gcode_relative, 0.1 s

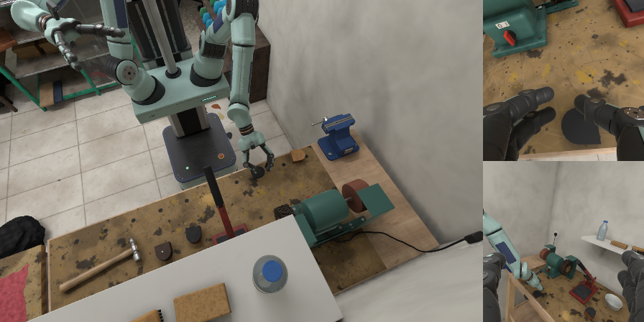R 337 -202 571, 76 64 -7, 65 -75 13, 152, tips 0 -92 177, 15 90 178, -15 90 178. L 691 221 73, 65 12 -75, -4 -98 -19, 25, tips 0 26 176, 15 -22 178, -15 -22 178. Camera 1141 -20 1081, -45 15 -88, 36 93 -3

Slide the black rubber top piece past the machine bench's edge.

T2 G91 G1 X1.9 Y-1.4 Z-0.2 A0.0 B0.0 C0.0 S24.4
